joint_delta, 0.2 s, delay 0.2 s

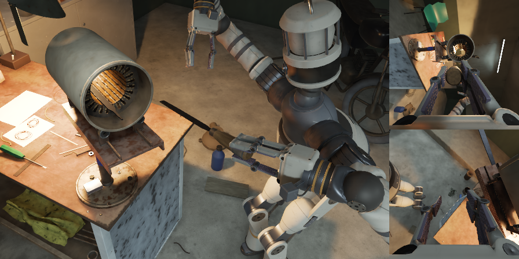R joints 154 56 106 95 133 97 -29, 349 -173 385, 22 57 -79, 97 -7 22, 55. L joints -35 93 -79 115 133 48 68, 399 230 410, 62 -77 -15, 0 -19 98, 29. Torso joints 376. Camera 660 645 885, -26 -70 -66, -95 31 4

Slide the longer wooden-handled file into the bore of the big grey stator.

R501505499495501511493500 L503517489439427461570490
